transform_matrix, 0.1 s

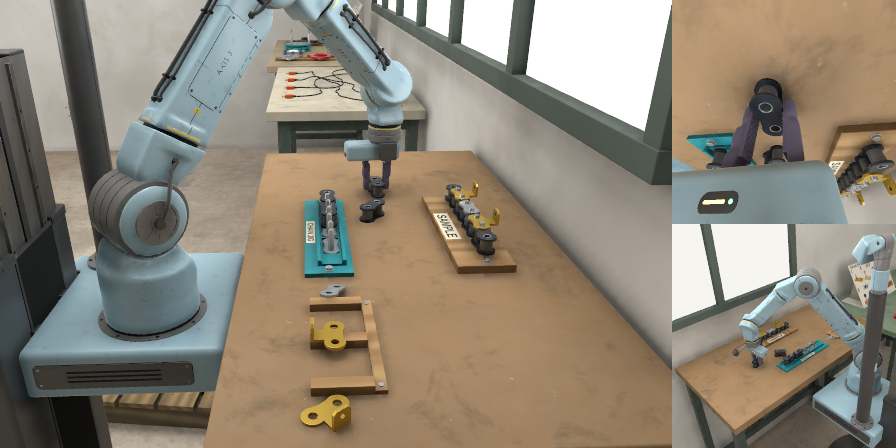R 463 305 23, 0 0 -100, 99 11 0, 28. Camera 316 -816 422, 4 92 -40, 100 -5 0
matrix: -0.109 0.994 -0.002 0.463 0.994 0.109 -0.005 0.305 -0.004 -0.002 -1.000 0.023; gripper: 0.028

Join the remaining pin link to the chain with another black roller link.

matrix: -0.109 0.994 -0.002 0.461 0.994 0.109 -0.004 0.304 -0.004 -0.002 -1.000 0.023
